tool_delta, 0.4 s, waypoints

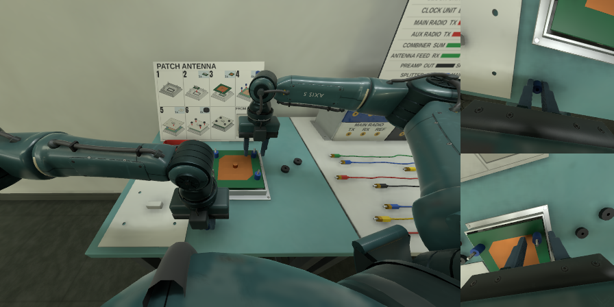R 80 336 381, 0 100 0, 100 0 1, 44. L -58 381 165, 0 100 0, 100 0 0, 17. Base. Head -16 42. Camera 1195, 0 67 74, 100 0 0

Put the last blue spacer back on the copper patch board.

R490530460500500475500 L500500470500501500495 B500500500 E501500
